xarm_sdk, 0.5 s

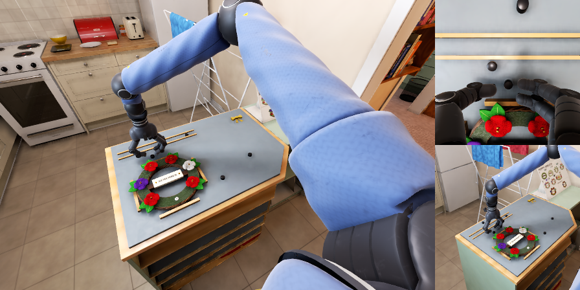R 844 -69 38, 0 0 -100, -7 -100 0, 36, tips 0 -31 159, 15 27 160, -15 27 160. Base. Camera 131 -44 682, 64 -35 -68, -48 -88 0
arm.set_servo_cartesian([844.0, -68.9, 38.2, -179.9, -0.1, -3.8])
arm.set_gripper_position(198)
arm.move_thumb(0.0, -31.1, 159.1)
arm.move_index(15.2, 27.0, 160.1)
arm.move_middle(-15.2, 26.9, 159.9)
base.move(0.0, 0.0, 0.0)

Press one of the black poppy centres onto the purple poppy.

arm.set_servo_cartesian([844.5, -68.9, 19.9, -179.8, 0.0, -3.4])
arm.set_gripper_position(125)
arm.move_thumb(0.0, -23.9, 158.8)
arm.move_index(15.2, 19.4, 160.1)
arm.move_middle(-15.2, 19.8, 159.8)
